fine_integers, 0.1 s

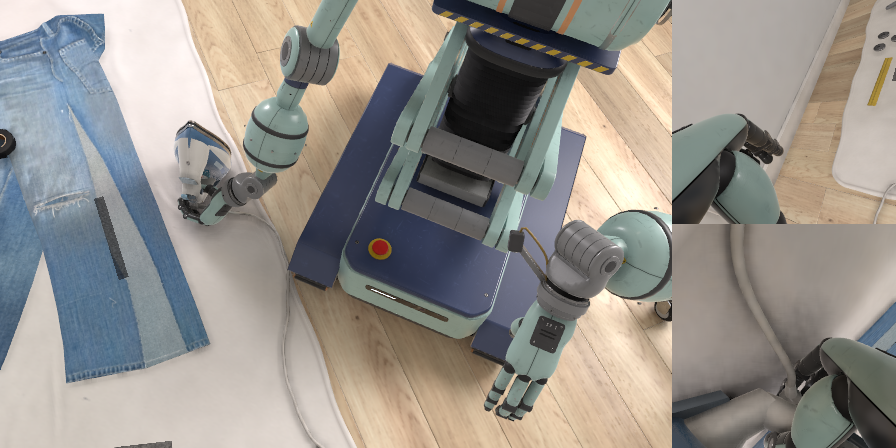R 236 -548 43, -23 -92 -33, 74 6 -68, 19, tips 15 27 124, 21 68 125, 4 54 125, -12 55 122. L 510 152 474, 0 0 -100, -100 0 0, 96, tips 15 12 123, 21 -106 124, 4 -106 125, -13 -107 122. Camera 886 -38 1347, -49 -12 -87, -38 92 9
23587,-54760,4254,11373,20399,-16058,1901,1518,2706,12400,2089,6847,12531,379,5366,12491,-1247,5524,12178,51043,15158,47422,22211,-22189,-14,9600,1502,1197,12309,2111,-10565,12424,398,-10618,12530,-1256,-10691,12154

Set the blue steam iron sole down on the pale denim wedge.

23640,-54668,4252,11373,20408,-16037,4,1716,5147,11565,2089,5347,12131,485,4798,12185,-1247,5629,12185,51041,15160,47423,22216,-22195,-4,9600,1501,1196,12309,2111,-10563,12425,398,-10616,12531,-1256,-10692,12153
